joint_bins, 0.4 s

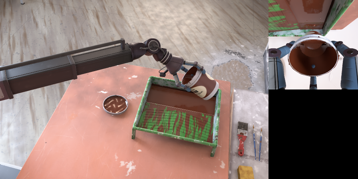R joints -38 232 222 -45 -48 -4, 964 549 898, 85 0 -53, 27 87 42, 99, tips 0 -58 146, 50 29 147, -49 29 147. Torso joints 548. Camera 953 -511 1831, -17 69 -70, 97 26 2

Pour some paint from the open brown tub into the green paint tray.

129 129 130 135 125 123 151 128 128 128 128 128 128 128 128 128 128
